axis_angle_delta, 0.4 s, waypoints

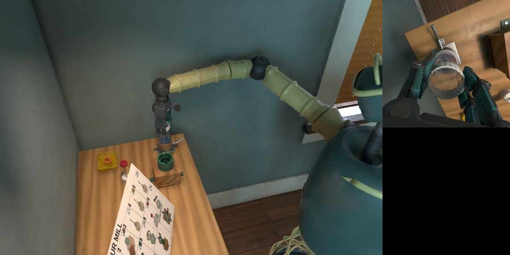R 882 -128 140, 1 0 -100, -2 100 0, 53. Base. Camera 294 883 1099, 31 -71 -64, -92 -40 0

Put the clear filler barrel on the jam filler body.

position: -0.4 0.0 -0.3; rotation: -0.39 0.82 -0.41 0.2; gripper: 4.4
base: 0.0 0.0 0.0
